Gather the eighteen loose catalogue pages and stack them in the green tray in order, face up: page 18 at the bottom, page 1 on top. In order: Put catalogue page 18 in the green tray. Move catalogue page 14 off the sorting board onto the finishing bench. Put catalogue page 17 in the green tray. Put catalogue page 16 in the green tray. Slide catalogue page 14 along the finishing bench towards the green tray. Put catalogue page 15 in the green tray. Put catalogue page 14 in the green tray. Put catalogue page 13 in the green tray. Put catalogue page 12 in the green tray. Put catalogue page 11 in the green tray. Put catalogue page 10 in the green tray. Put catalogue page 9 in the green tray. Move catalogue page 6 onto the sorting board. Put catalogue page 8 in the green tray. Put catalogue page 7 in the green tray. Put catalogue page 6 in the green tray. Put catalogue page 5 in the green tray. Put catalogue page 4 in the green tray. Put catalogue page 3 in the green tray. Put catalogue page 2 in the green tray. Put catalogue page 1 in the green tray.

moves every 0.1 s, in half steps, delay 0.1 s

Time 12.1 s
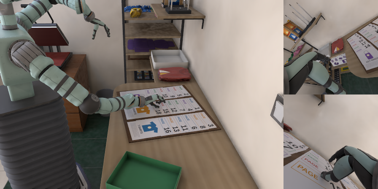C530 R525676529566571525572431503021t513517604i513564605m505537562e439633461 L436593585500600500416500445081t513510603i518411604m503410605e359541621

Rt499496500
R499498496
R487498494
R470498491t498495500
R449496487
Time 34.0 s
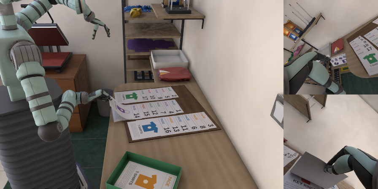C530 R453662513577561519564423491000t512532606i514543605m505537559e404647432 L436593585500600500416500445081t513510603i518411604m503410605e360542621

R489568497497500516500e500502506
R493546498497500511500e504502507
R496522499
R500504500
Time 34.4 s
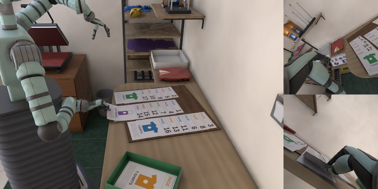C530 R451676512570569517571430493000t512532606i514543605m505537559e404648433 L436593585500600500416500445081t513510603i518411604m503410605e360542621

hold
hold
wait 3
R496496501
hold
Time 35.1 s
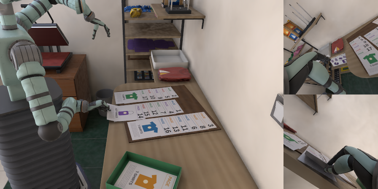C530 R451676512570569517571430493000t512532606i514543605m505537559e404648433 L436593585500600500416500445081t513510603i518411604m503410605e360542621

hold
hold
R497496499t501506498i501497499
R491492497t501497500i500506501m500500501
R463486491t501487500i499518501m500500503
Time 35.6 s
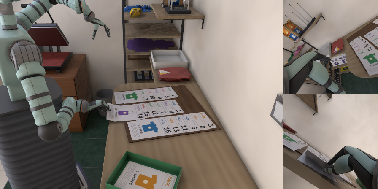C530 R450676512570569517571430493000t512532605i514543606m505537559e404648433 L436593585500600500416500445081t513510603i518411604m503410605e360542621

R438480491t500483499i498520500m500500504
R440476516t500486499i499515499
R463478546
R507484559501498497500
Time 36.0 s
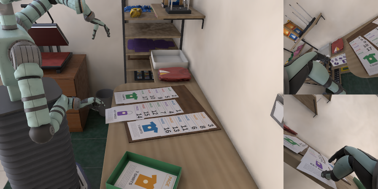C530 R440672514570569517571430493020t513517605i513562606m505537562e395650432 L436593585500600500416500445081t513510603i518411604m503410605e359542621

R551488559503496495500
R576490563502496493500e571502554
R583492567501494496500e579494560
R584492569501494497500e575488561
